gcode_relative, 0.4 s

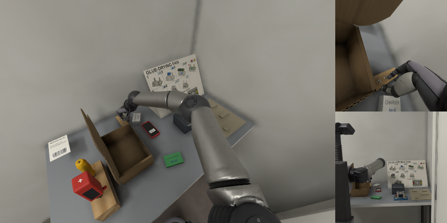R 656 -49 65, 0 0 -100, 79 61 0, 9, tips 13 24 105, 13 55 106, 5 36 62, -8 34 55. Base. Head -27 44. Camera 124 -39 594, 64 -33 -70, -46 -89 0

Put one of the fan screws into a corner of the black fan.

G91 G1 X20.5 Y4.7 Z4.2 A0.0 B0.0 C0.0 S8.9
